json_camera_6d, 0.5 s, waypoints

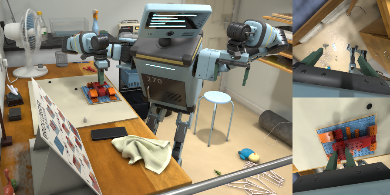R -240 -87 1456, -5 91 42, -39 -41 83, 25. L 359 -75 1187, -5 91 42, -91 -21 36, 110. Base. Camera 645, 5 -91 -42
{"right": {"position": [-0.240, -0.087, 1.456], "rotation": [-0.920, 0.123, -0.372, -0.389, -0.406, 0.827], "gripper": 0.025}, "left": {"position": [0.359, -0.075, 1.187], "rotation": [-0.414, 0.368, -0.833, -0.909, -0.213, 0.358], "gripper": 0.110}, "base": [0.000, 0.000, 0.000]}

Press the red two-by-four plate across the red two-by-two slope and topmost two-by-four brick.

{"right": {"position": [-0.241, -0.079, 1.459], "rotation": [-0.921, 0.130, -0.368, -0.388, -0.408, 0.826], "gripper": 0.000}, "left": {"position": [0.359, -0.075, 1.188], "rotation": [-0.415, 0.367, -0.833, -0.909, -0.213, 0.359], "gripper": 0.110}, "base": [0.000, 0.000, 0.000]}
